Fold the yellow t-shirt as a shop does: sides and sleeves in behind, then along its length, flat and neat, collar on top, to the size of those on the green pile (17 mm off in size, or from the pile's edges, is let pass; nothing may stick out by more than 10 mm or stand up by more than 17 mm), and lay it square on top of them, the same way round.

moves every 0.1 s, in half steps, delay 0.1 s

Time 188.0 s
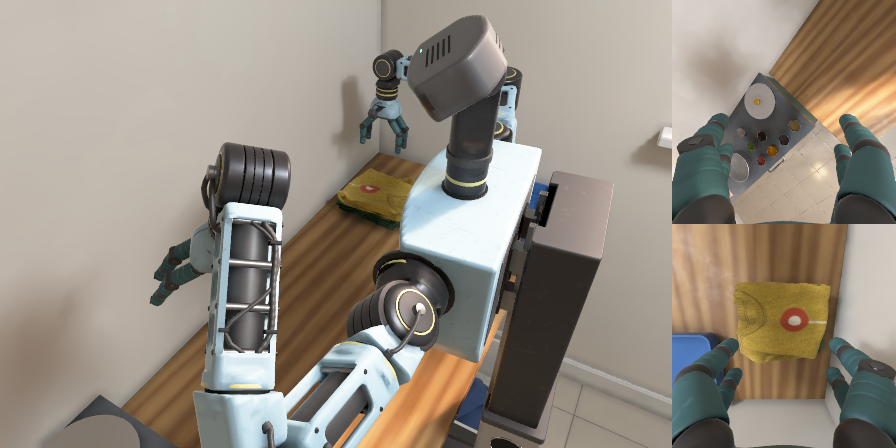C540 R524693572494600493413498550093t519446631i519555631m481556631r481444631e587635529 L454626366461591516592537517112t519566631i519434631m481434631r481567631e477626300

R499522514504500501500t500504500i500496500m500496500r500504500
R501524514504500501500t500504500i500496500m500496500r500504500
R501526516506500501500t500504500i500496500m500496500r500504500
R501526516506500503500t500504500i500496500m500496500r500504500
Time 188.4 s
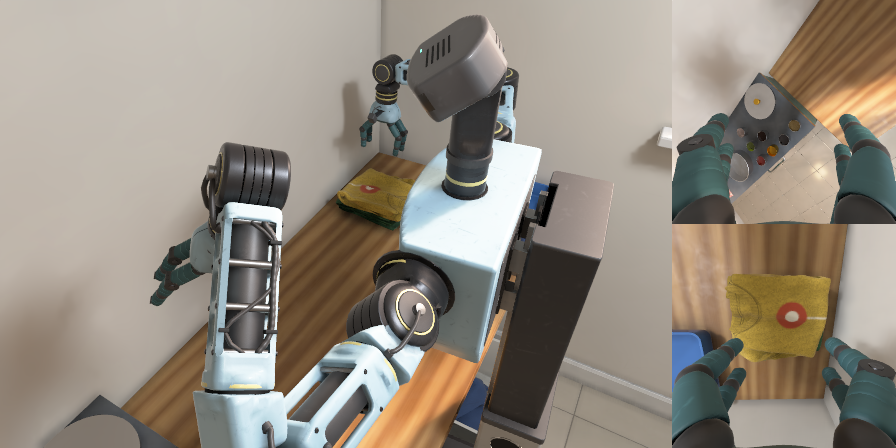C540 R524697575494600495413497550084t519451631i519550631m481551631r481449631e586636529 L454626366461591516592537517112t519566631i519434631m481434631r481567631e477626300

R499528516506500503500t500504500i500496500m500496500r500504500
R499528514t500504500i500496500m500496500r500504500
R497530514506500501500t500504500i500495500m500496500r500504500
R497528516506500501500t500505500i500495500m500496500r500504500
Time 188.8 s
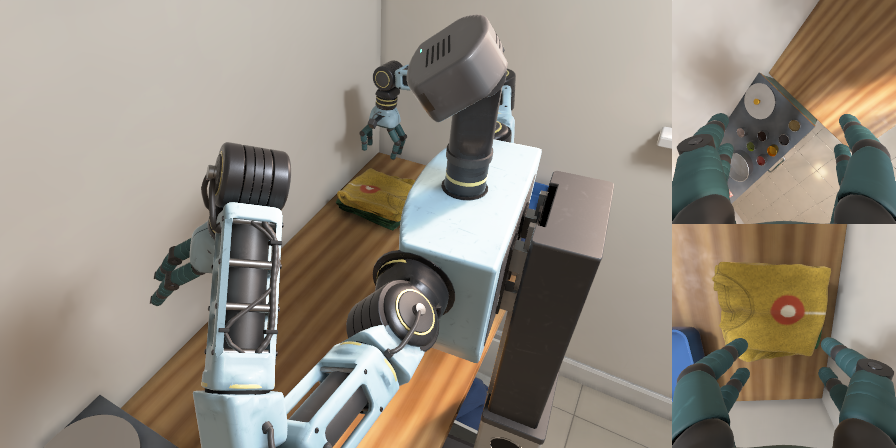C540 R524702578493600498413495550075t519455631i519546631m481547631r481453631e585637529 L454626366461591516591537517112t519566631i519434631m481434631r481567631e477626300

R497530514506500501500t500505500i500495500m500496500r500504500
R496530513506500501500t500505500i500495500m500496500r500504500
R496530511t500505500i500495500m500496500r500504500
R496530511504500503500t500505500i500495500m500496500r500504500
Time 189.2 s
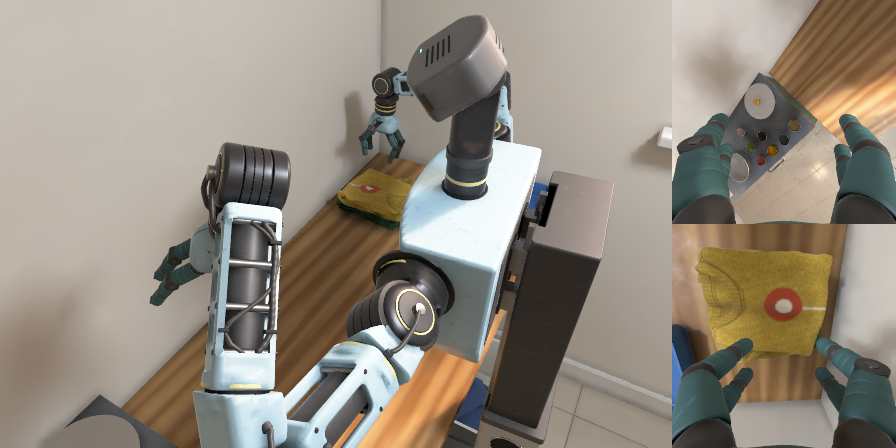C540 R523707581492600501413493550064t519461631i519541631m481543631r481457631e583638530 L454626366461591516592537517112t519566631i519434631m481434631r481567631e477626300

R496530511504500503500t500505500i500495500m500496500r500504500
R494530511504500503500t500505500i500495500m500495500r500505500e485500505
R494530511504500503500t500505500i500495500m500495500
R494530511t500505500i500495500m500495500r500505500
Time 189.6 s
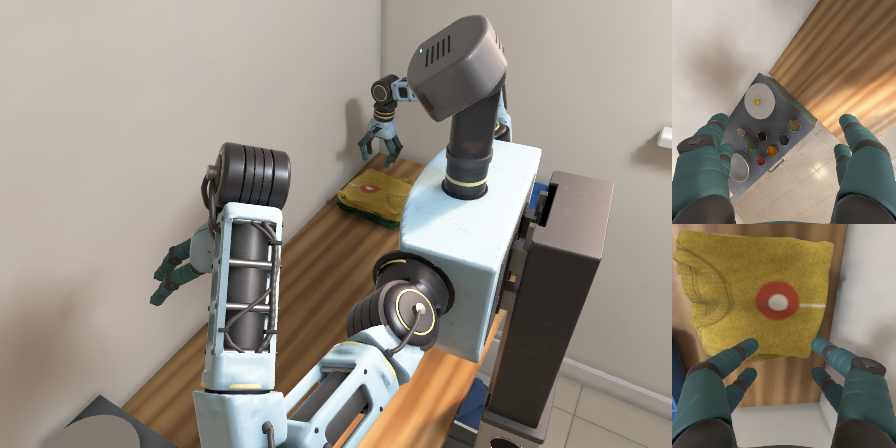C540 R522713583491600502413491549053t519467631i519536631m481539631r481461631e580639530 L454626366461591516591537517112t519566631i519434631m481434631r481567631e477626300

R494530509504500503500t500505500i500495500m500495500r500505500
R496528509t500505500i500495500m500495500r500505500
R495526507504500503500t500505500i500495500m500495500r500505500
R495526507t500506500i500495500m500495500r500505500
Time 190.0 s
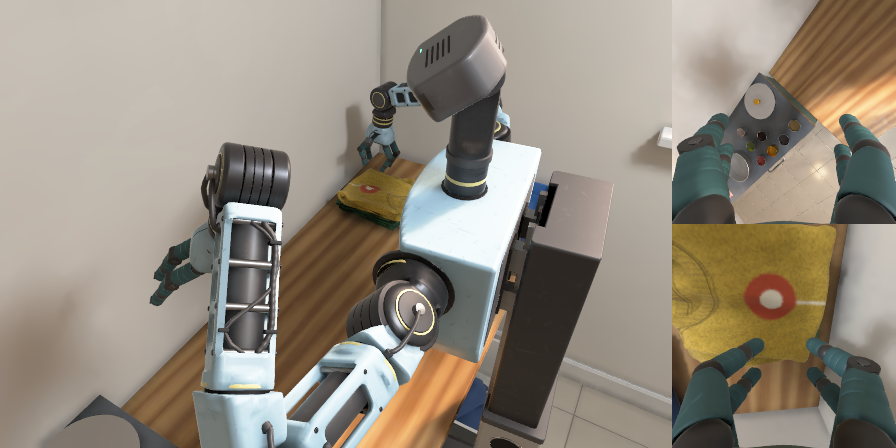C540 R521718585490599504414489549041t519473631i519530631m481533631r481466631e577640531 L454626366461591516592537517112t519566631i519434631m481434631r481567631e477626300

R495524505504500501500t500506500i500495500m500495500r500505500
R495524505t500506500i500494500m500494500r500506500
R495522505504500501500t500506500i500494500m500494500r500506500
R495520505t500506500i500494500m500494500r500506500
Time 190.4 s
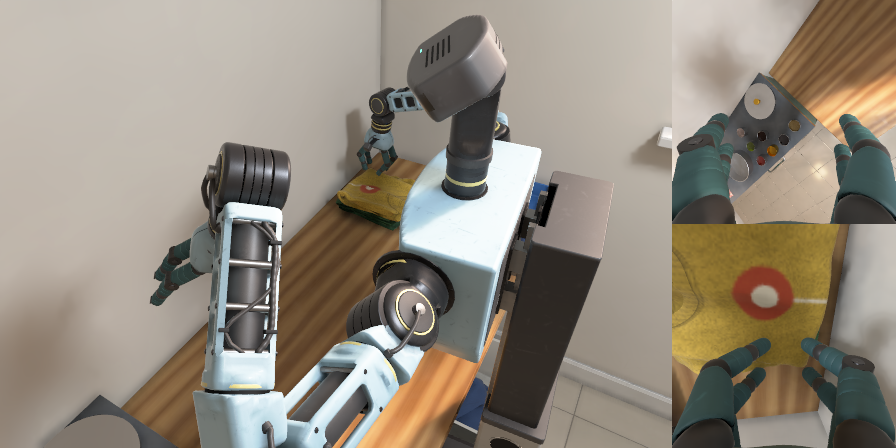C540 R519723587489599505414488549029t519480631i519525631m481528631r481472631e574641531 L454626366461591516591537517112t519566631i519434631m481434631r481567631e477626300

R497518504t500506500i500494500m500494500r500506500
R496514501502500502500t500506500i500494500m500494500r500506500
R498512502t500505500i500494500m500494500r500506500
R498510502i500494500m500494500r500506500
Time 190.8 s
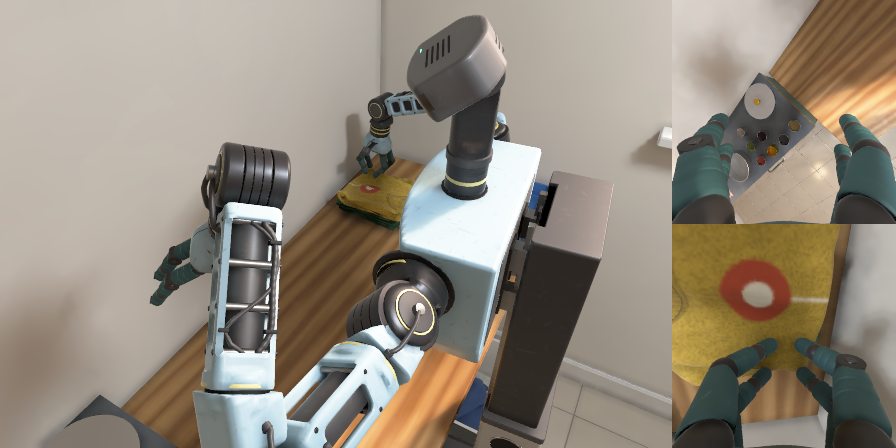C540 R519726588489599506414487549015t519487631i519518631m481521631r481479631e572643531 L454626366461591516592537517112t519566631i519434631m481434631r481567631e477626300

Ri500494500m500494500r500506500
Rm500494500r500506500
Rm500494500r500506500
Rt500504498i500496498m500496498r500504498
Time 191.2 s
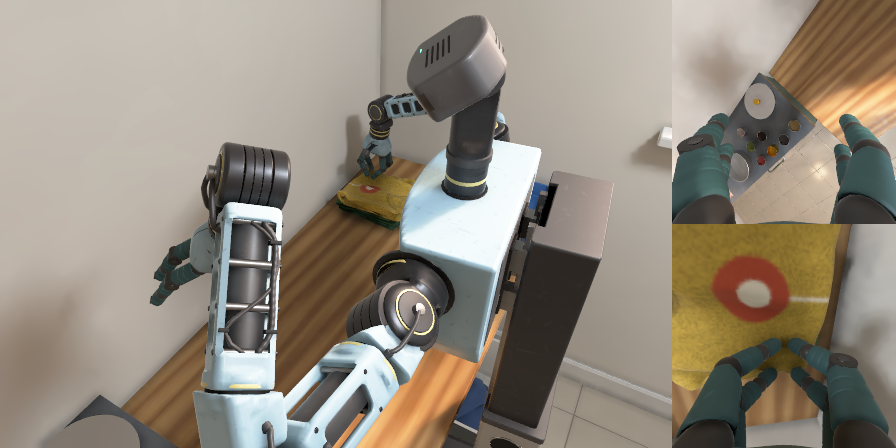C540 R518728588488599507414487549005t519490631i519511631m481514631r481485631e571643531 L454626366461591516592537517112t519566631i519434631m481434631r481567631e477626300

Rt500500499i500499500m500497500r500503500
Rt500499500m500499500
Rt500498501
R499504496
R497510493
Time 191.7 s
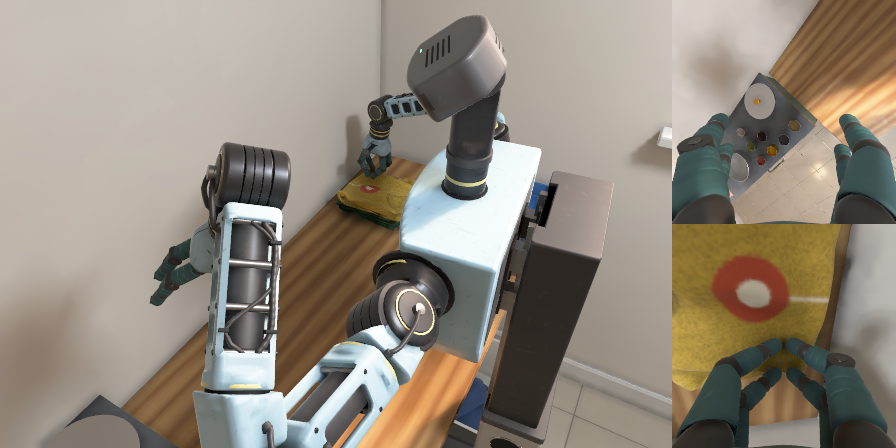C540 R518728588488599507414487549003t519490631i519510631m481510631r481490631e571643531 L454626366461591516591537517112t519566631i519434631m481434631r481567631e477626300

R495516493
R495518495
R497516495
R498514498
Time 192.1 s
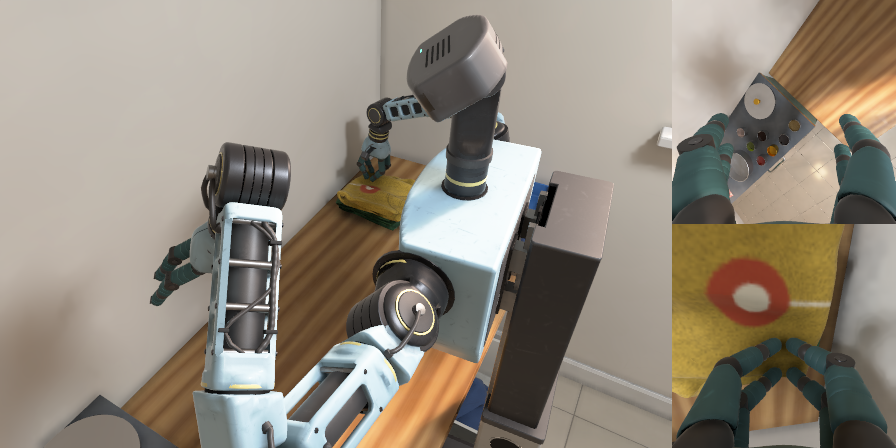C540 R517730588488599507414487549004t519490631i519510631m481510631r481490631e570644531 L454626366461591516592537517112t519566631i519434631m481434631r481567631e477626300

R498510498
hold
R500504498
hold
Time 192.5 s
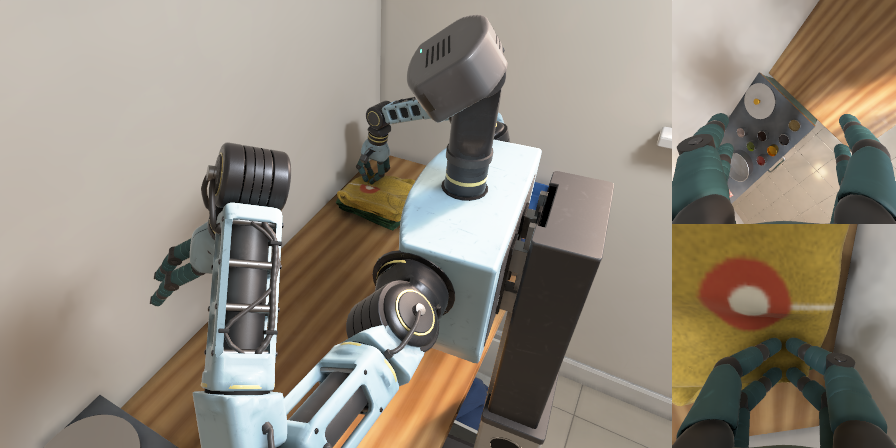C540 R517732587488599507414487549004t519490631i519510631m481510631r481490631e569645531 L454626366461591516591537517112t519566631i519434631m481434631r481567631e477626300

hold
R502500500r500500499
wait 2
R500502500r500499500
R498502500
R496502501r500499501
R493500503
R493500503
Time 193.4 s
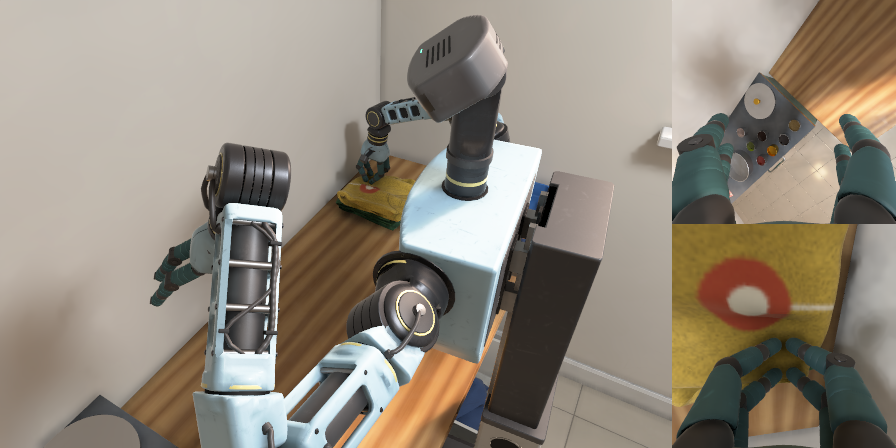C540 R517732588488599507414487549003t519490631i519510631m481510631r481490630e568645531 L454626366461591516591537517112t519566631i519434631m481434631r481567631e477626300

R493500505
R493502505
R493500503
R496500501
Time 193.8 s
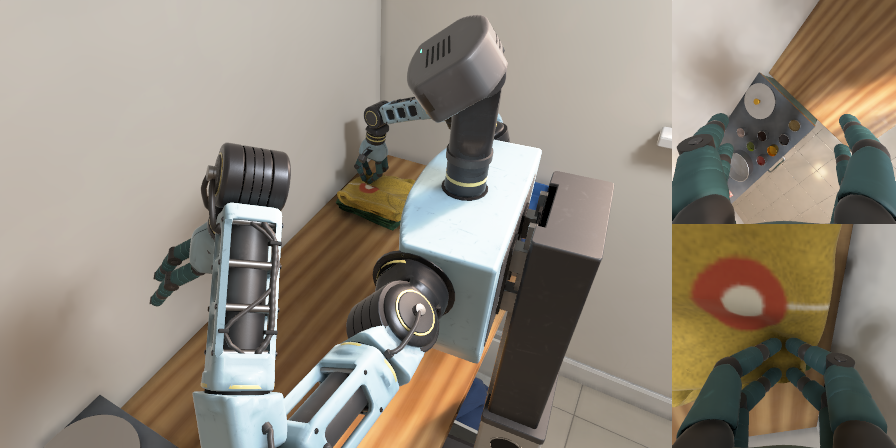C540 R515732588488599507414487549003t519490631i519510631m481510631r481489631e566646531 L454626366461591516592537517112t519566631i519434631m481434631r481567631e477626300

hold
R498500500
hold
Rr500501500
hold
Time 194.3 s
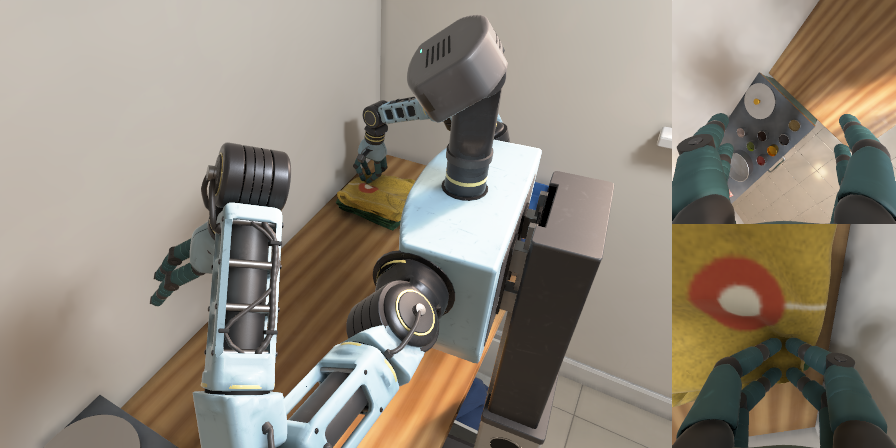C540 R515732589488599507414487549003t519490631i519510631m481510631r481490631e566646531 L454626366461591516592537517112t519566631i519434631m481434631r481567631e477626300

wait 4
Rr500501500
R500498498
R500492500
R500488500
R500480500
R500476500t500492500i500508500m500508500r500492500
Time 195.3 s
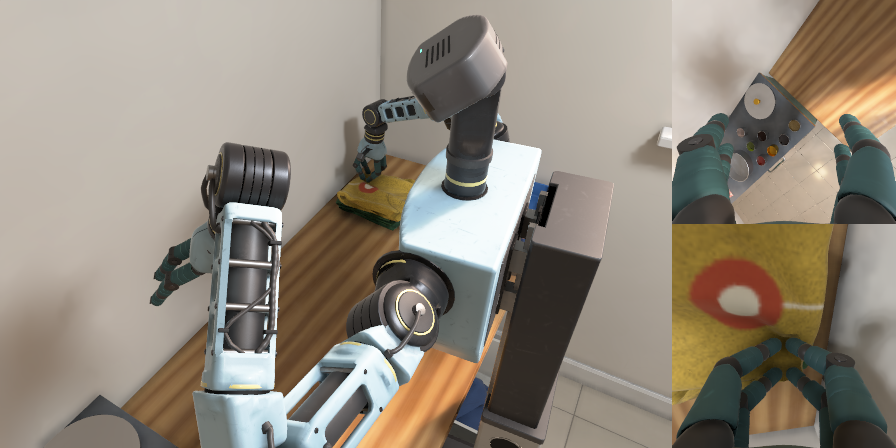C540 R514731589488599507414487549004t519490631i519510631m481510631r481490631e566646531 L454626366461591516592537517112t519566631i519434631m481434631r481567631e477626300

R498474502t500491500i500509500m500509500r500490500
R496478501
R496484501
R496490501i500502500r500498500
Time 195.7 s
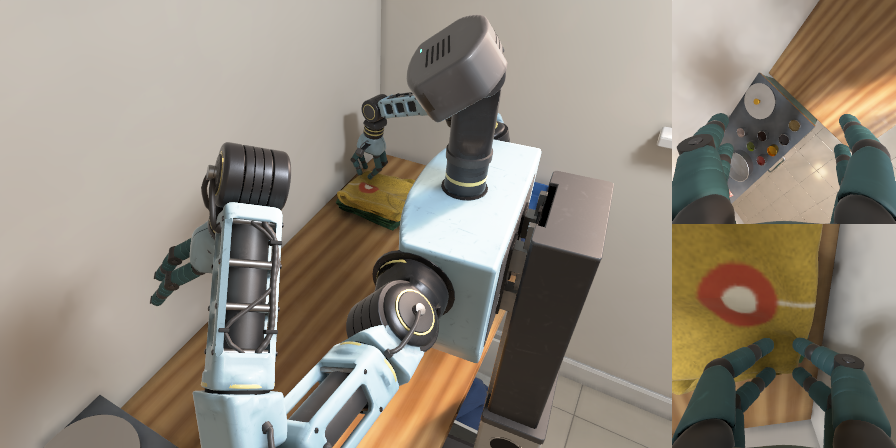C540 R514727589488599507414487549020t519482631i519518631m481518631r481482631e567645531 L454626366461591516591537517112t519566631i519434631m481434631r481567631e477626300

hold
hold
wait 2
R502496498 L502502498
Re502504500 L502508498e500508500
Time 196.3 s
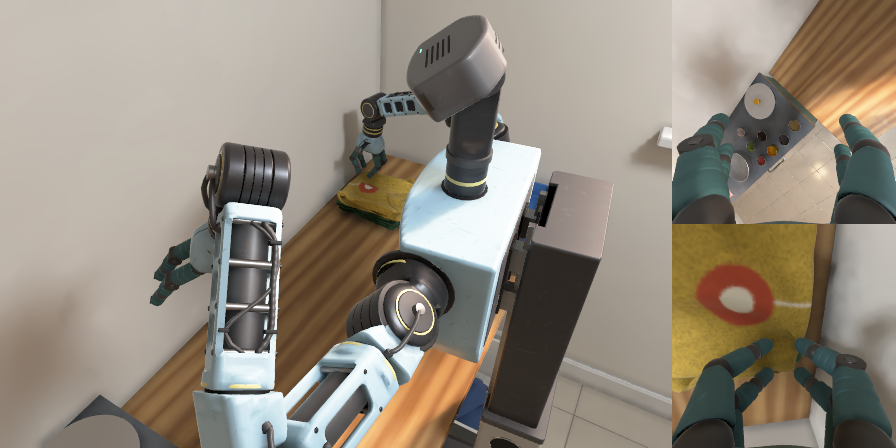C540 R513726590488599507414487549022t519481631i519519631m481519631r481481631e566644532 L454626366461591516591537517112t519566631i519434631m481434631r481567631e477626300

Re506508501 L502516498e500516500
Re510516502 L501526496e498526502
R500496498e512522502 L501532496e498534502
Re512528500 L500540498e498540502
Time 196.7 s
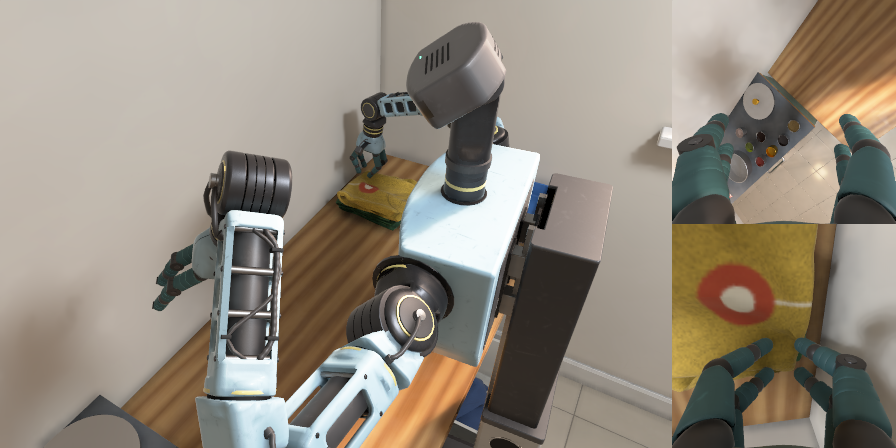C540 R513726590488599507414487549022t519481631i519519631m481519631r481481631e567645532 L454629366461591516591537517112t519566631i519434631m481434631r481567631e477629300

Re514530501 L502544498e498544502
Re514534501 L502548498e500548500
Re512536500 L503550496e500550500
Re512538500 L501550496e500550500
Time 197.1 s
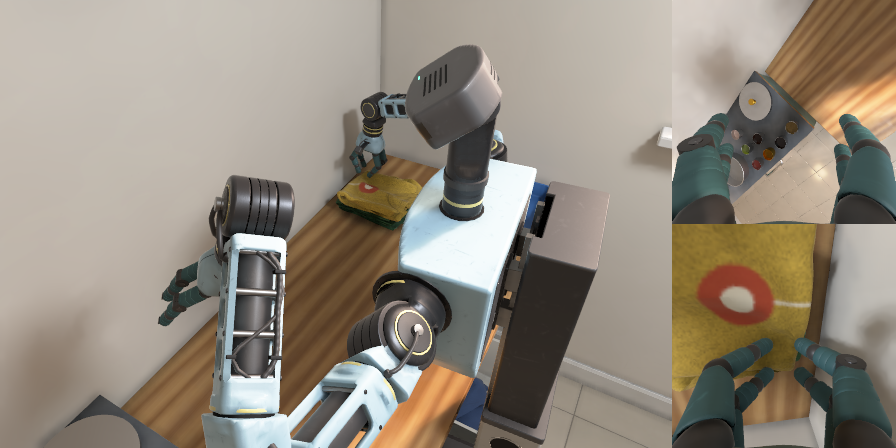C540 R513726590488599507414486549022t519481631i519519631m481519631r481481631e570650532 L454637366461591516591537517112t519566631i519434631m481434631r481567631e477636300

R500500498e508536499 L500548498e498548502
Re506532499 L500544498e498544502
Re506528499 L502536498e498538502
Re504524501 L502530498e500530500
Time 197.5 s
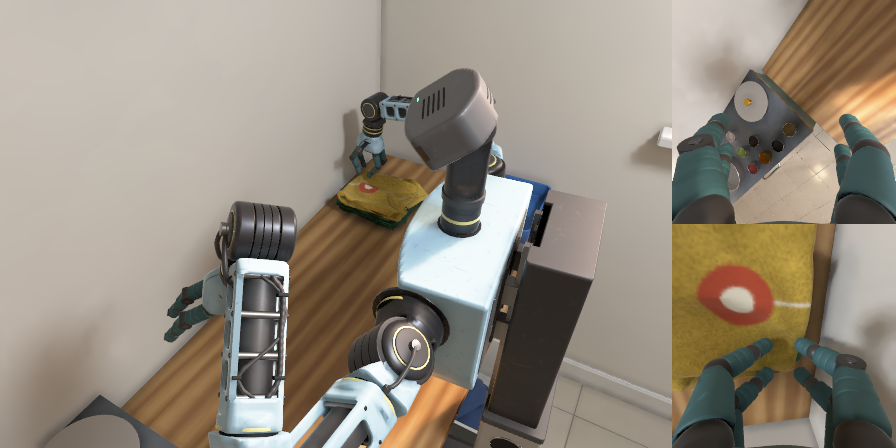C540 R513726590488599507414486549022t519481631i519519631m481519631r481481631e572656532 L454645366461591516592537517112t519566631i519434631m481434631r481567631e477645300

R502500498 L502520498e500520500
L502512498e500512500
hold
hold
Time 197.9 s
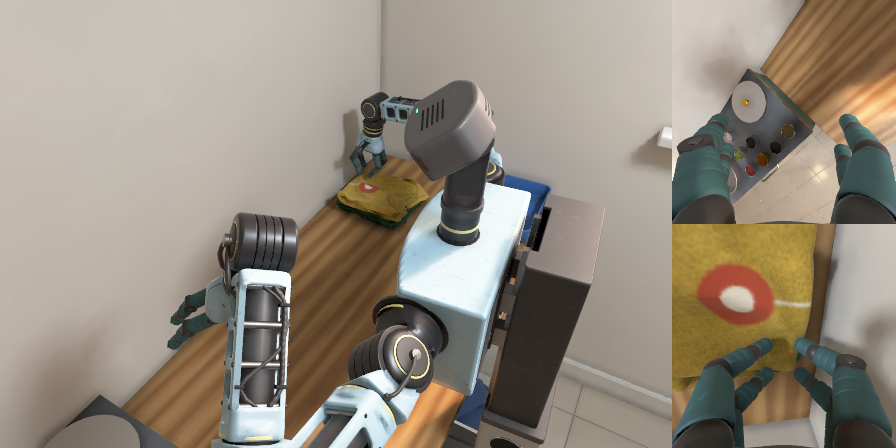C540 R513726590488599507414486549022t519481631i519519631m481519631r481481631e573660532 L454648366461591516591537517112t519566631i519434631m481434631r481567631e477649300

hold
R498498500500502500500
R496498501498504498500
R491500503497508495500
R489500504497510495500
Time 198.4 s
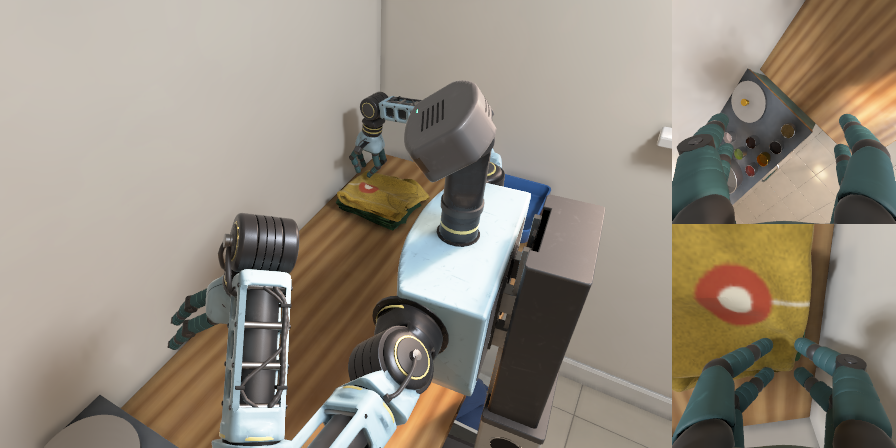C540 R513726590489599506414487550022t519481631i519519631m481519631r481481631e572660532 L454648366461591516591537517112t519566631i519434631m481434631r481567631e477649300

R489502506497512493500
R489502506495512493500
R489502506496514491500
R489502506496514491500
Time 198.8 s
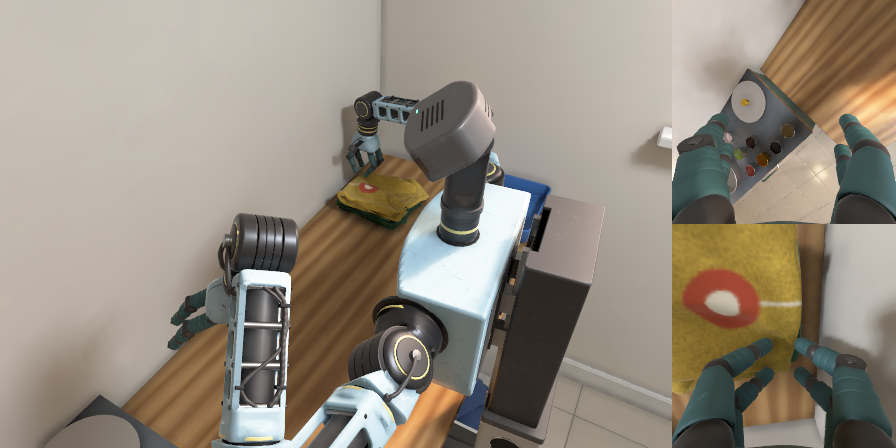C540 R511727591493600504418492556022t519481631i519519631m481519631r481481631e566661532 L454648366461591516591537517112t519566631i519434631m481434631r481567631e477649300

R491502504496512491500
R493504503495512493500
R496506501
R498510502498506498500
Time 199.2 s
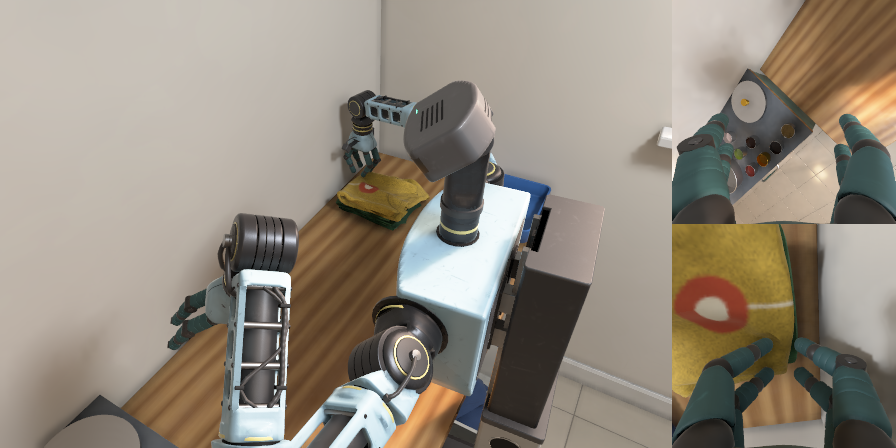C540 R509728592498600501422498562022t519481631i519519631m481519631r481481631e558661532 L454648366461591516591537517112t519566631i519434631m481434631r481567631e477649300

R498512500
R498512500500502498500
R500512498
R500512500
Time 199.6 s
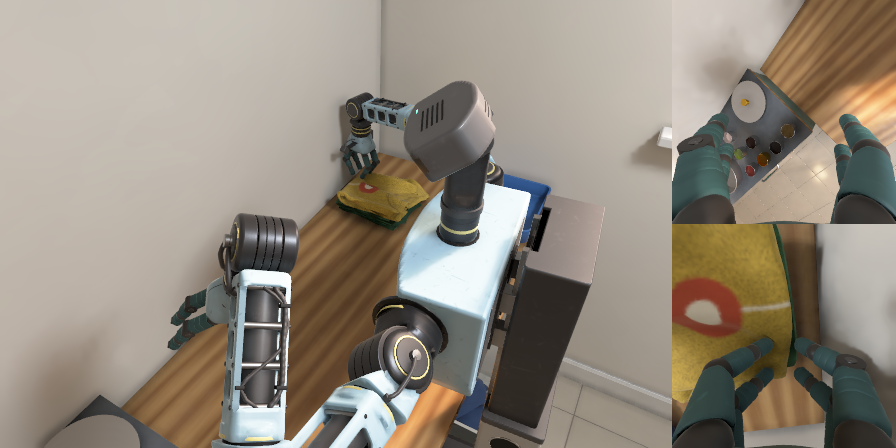C540 R509730592499600501423499564022t519481631i519519631m481519631r481481631e554663531 L454648366461591516591537517112t519566631i519434631m481434631r481567631e477649300

R500510498
R500508498500500500500
hold
R502502498
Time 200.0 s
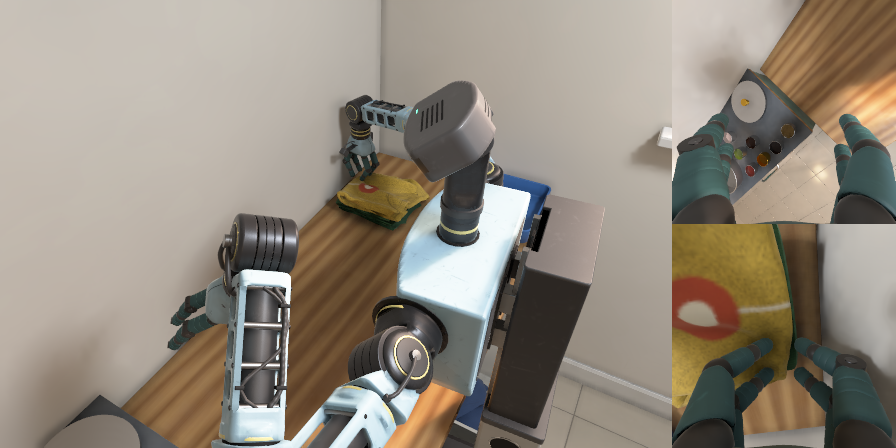C540 R509732592500600501423499564022t519481631i519519631m481519631r481481631e553664531 L454648366461591516591537517112t519566631i519434631m481434631r481567631e477649300

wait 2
R502500498r500501500
R502502498
hold
R500504498
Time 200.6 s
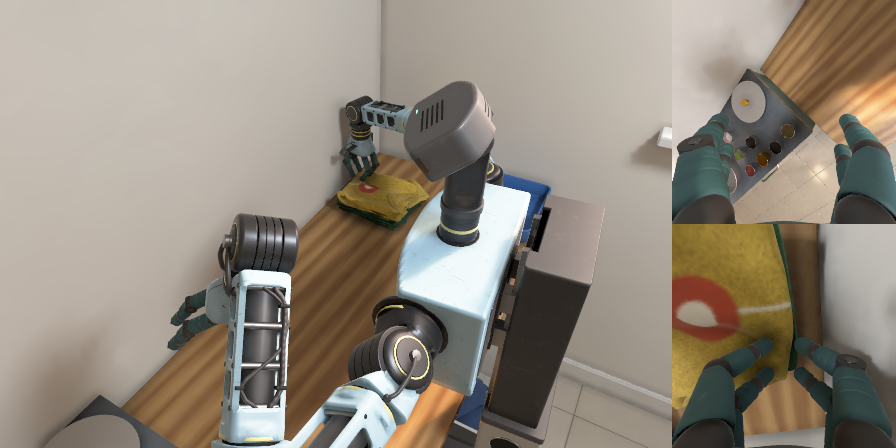C540 R509732593500600501423499564022t519481631i519519631m481519631r481481631e553664531 L454648366461591516592537517112t519566631i519434631m481434631r481567631e477649300

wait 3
R502502498
Rr500500499
R502504500
hold
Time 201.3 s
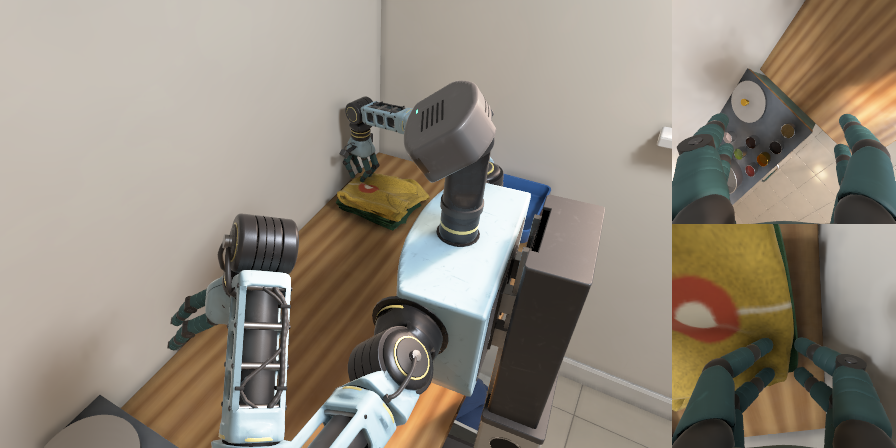C540 R509733592500600501423500564021t519481631i519519631m481519631r481482631e552664531 L454648366461591516592537517112t519566631i519434631m481434631r481567631e477649300

Rr500499500
R502502498t500505499i500492498m500492498r500506499
R505502497t500515494i500477490m500477490r500521492
R505502495t500525488i500464479m500464479r500535481
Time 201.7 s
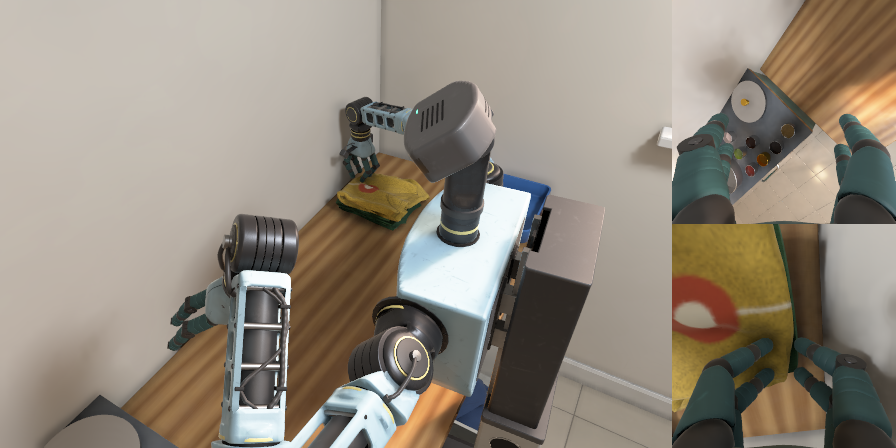C540 R509733592500600501423500564020t519482631i519518631m481518631r481481630e552664530 L454648366461591516592537517112t519566631i519434631m481434631r481567631e477649300

R507502495t500528483i500461470m500461471r500540472
R507502495i500466474m500469476r500532476
R507500493
R507502493t500524486
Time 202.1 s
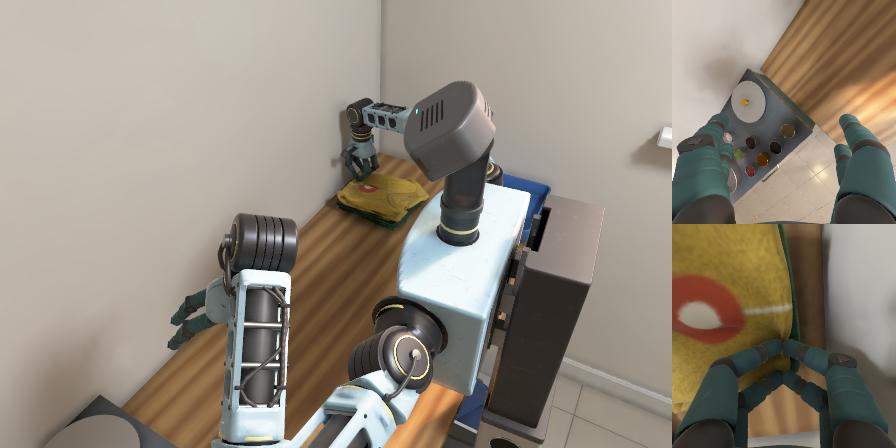C540 R509734592500600501423499564000t519491628i519506627m481504626r481494626e554664531 L454648366461591516592537517112t519566631i519434631m481434631r481567631e477649300

R507502493t500524485i500467473
R505504495r500532475
R503504496i500466473m500469475
R503504496
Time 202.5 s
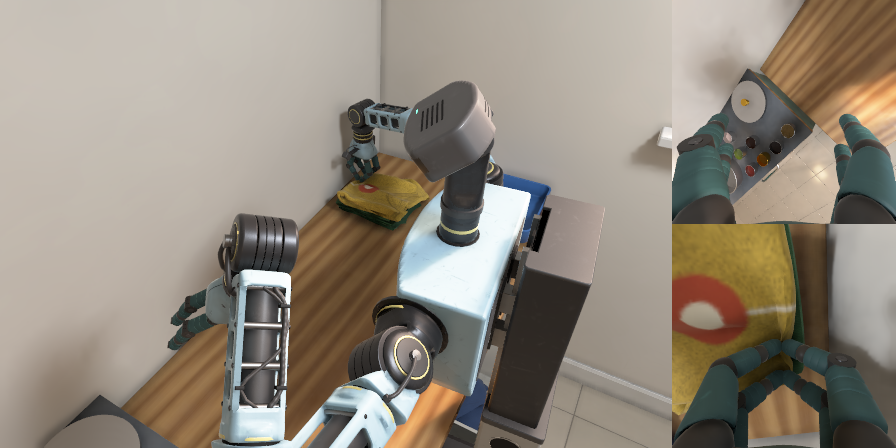C540 R510734591500600501423499564000t519491628i519505627m481504626r481494626e556664531 L454648366461591516591537517112t519566631i519434631m481434631r481567631e477649300

R503504496
hold
R502504498
hold
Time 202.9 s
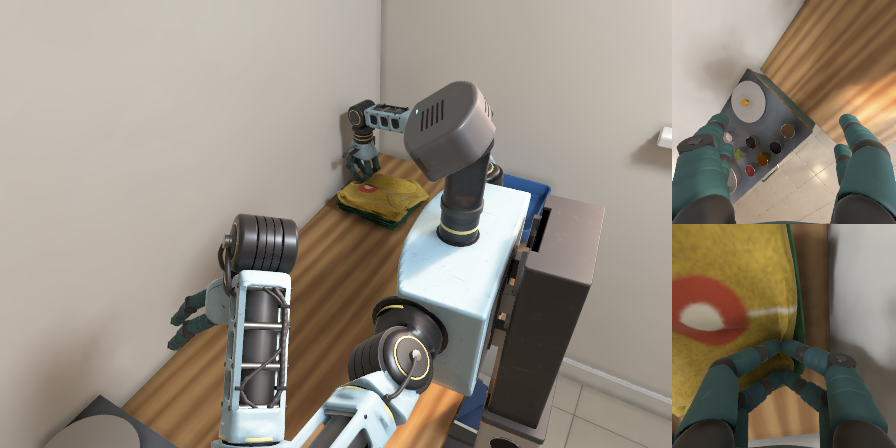C540 R510734591500600501423499564000t519491628i519505627m481504626r481495626e557664531 L454648366461591516592537517112t519566631i519434631m481434631r481567631e477649300

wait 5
R502500498
hold
R502496498500500502500
R502494498501500504500
R500492498
R500490500503500505500
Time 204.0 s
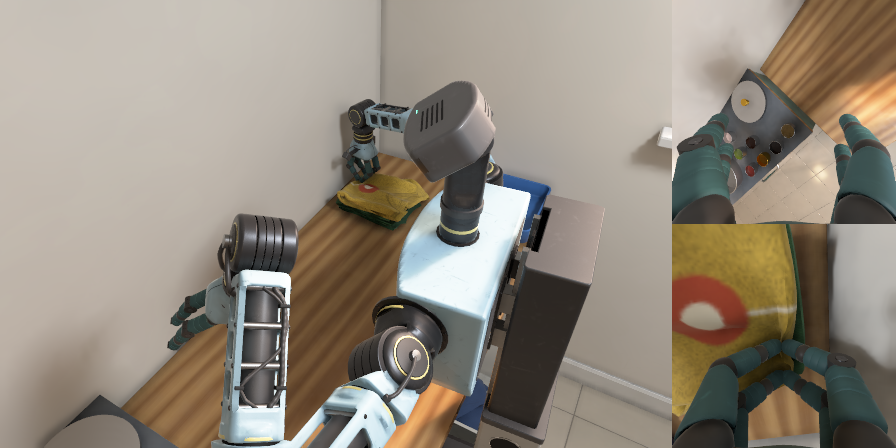C540 R510734591499600501423499564000t519491628i519505627m481504626r481495626e557664531 L454648366461591516592537517112t519566631i519434631m481434631r481567631e477649300

R498488500503500507500
R500488500504502509500t500525485
R498490500506500511500
R498492502508500514500
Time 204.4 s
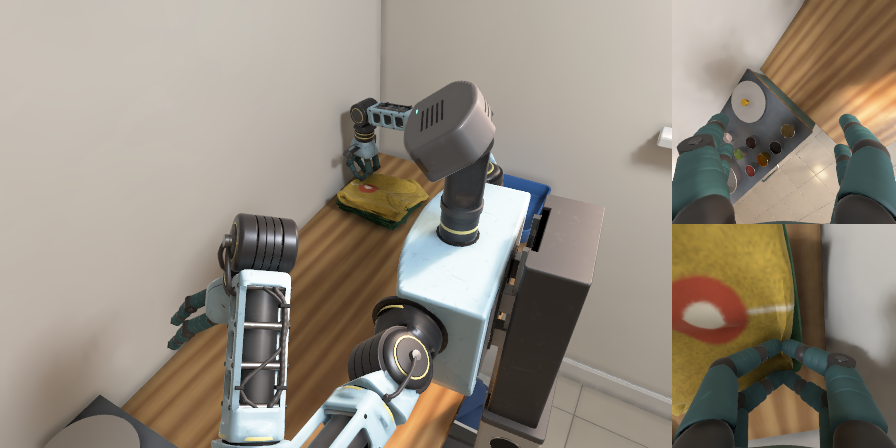C540 R510733591496600503424495564000t519491628i519505627m481504626r481494627e560663532 L454648366461591516592537517112t519566631i519434631m481434631r481567631e477649300

R496492501507500516500
R495492503509500516500
R494494501507500516500
R496494501508500514500
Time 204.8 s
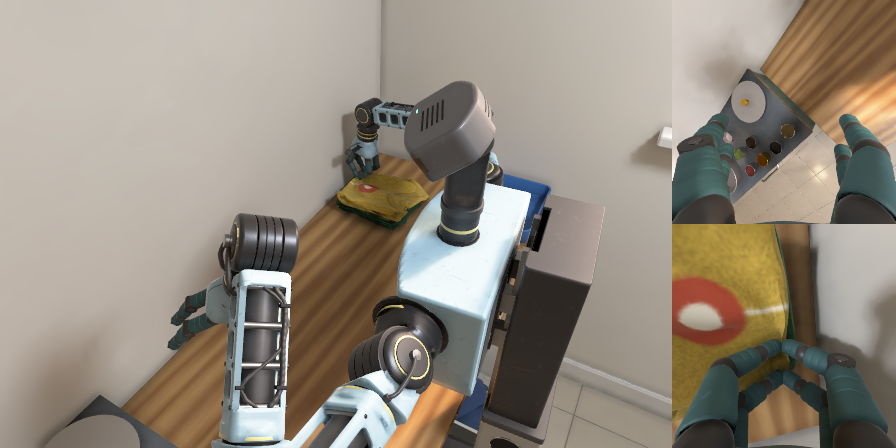C540 R509731592487599507424486564000t519491628i519505627m481504626r481494627e566663532 L454648366461591516592537517112t519566631i519434631m481434631r481567631e477649300

R496496501506500511500
R496498501504500509500
R498498502503500507500
hold
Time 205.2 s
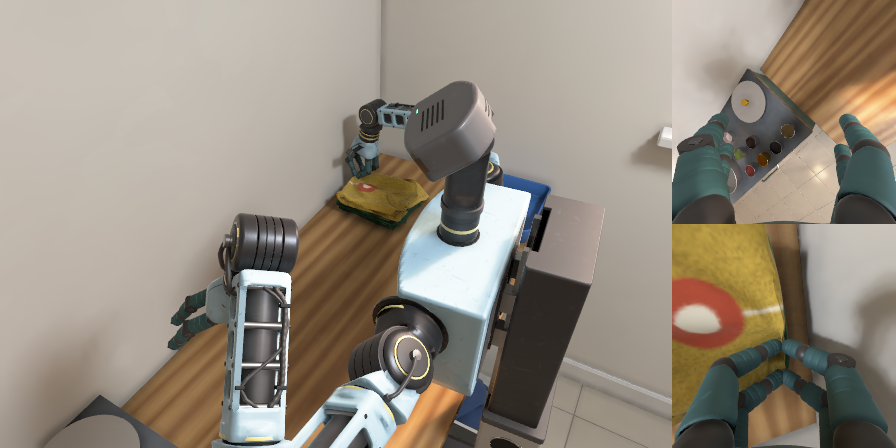C540 R508731593481597511426478563000t519491628i519505627m481504626r481494627e570662532 L454648366461591516592537517112t519566631i519434631m481434631r481567631e477649300

hold
R500498498
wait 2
R503502496
R505506497
